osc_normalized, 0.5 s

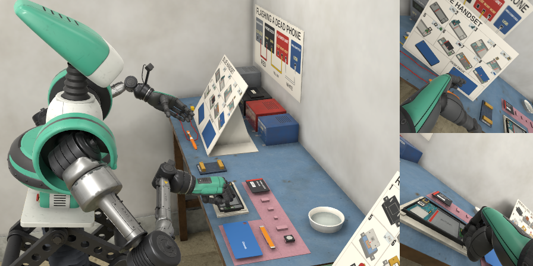R 457 -58 25, 46 -1 -89, 89 -4 46, 0, tips 21 44 80, 17 48 125, 6 44 75, -10 40 66, -22 39 60. L 392 400 142, 38 -82 -42, -80 -52 30, 96, tips 15 12 123, 21 -106 124, 4 -106 125, -13 -107 122, -28 -104 102. Base. Camera 172 -1289 842, 16 90 -42, 98 -19 -4

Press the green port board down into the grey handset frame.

[-0.003, 0.009, -0.008, 0.000, 0.000, 0.000, 1.00, 0.000, 0.000, 0.000, 0.000, 0.000, 0.000, 0.000, 0.000, 0.000, 0.000, 0.000, 0.000, 0.000, 0.000, 0.000, 0.000, 0.000, 0.000, 0.000, 0.000, 0.000, -1.00, 0.000, 0.000, 0.000, 0.000, 0.000, 0.000, 0.000, 0.000, 0.000, 0.000, 0.000, 0.000, 0.000, 0.000, 0.000, 0.000, 0.000, 0.000]
